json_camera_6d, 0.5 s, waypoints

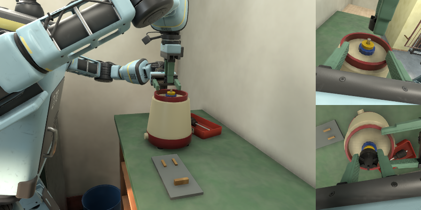R 40 -97 812, -3 95 30, -19 -30 94, 35. L 41 -70 870, 17 45 -88, -98 3 -18, 75. Base. Camera 399, 3 -95 -30
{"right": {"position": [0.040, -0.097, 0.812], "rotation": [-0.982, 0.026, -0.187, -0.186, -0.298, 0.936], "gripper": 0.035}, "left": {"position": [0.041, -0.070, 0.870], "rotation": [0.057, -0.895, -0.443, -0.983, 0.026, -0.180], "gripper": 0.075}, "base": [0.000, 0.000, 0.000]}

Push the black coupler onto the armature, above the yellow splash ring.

{"right": {"position": [0.050, -0.069, 0.822], "rotation": [-0.982, 0.025, -0.187, -0.186, -0.297, 0.937], "gripper": 0.026}, "left": {"position": [0.040, -0.061, 0.873], "rotation": [0.055, -0.885, -0.463, -0.984, 0.031, -0.176], "gripper": 0.075}, "base": [0.000, 0.000, 0.000]}
